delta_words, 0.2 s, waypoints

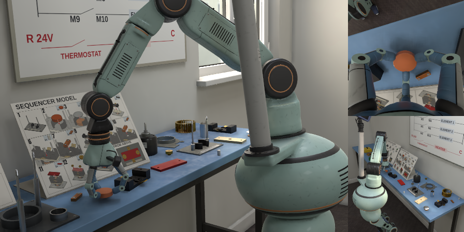R -215 427 1105, 0 100 0, -99 0 -14, 43, tips 0 -32 133, 25 14 132, -25 14 132. Base. Camera 445, -1 19 98, 100 4 0

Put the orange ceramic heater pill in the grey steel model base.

R right 6 up 23 away 10 tipaway 0 close 15t500503499i494497498m506497498 B500500500
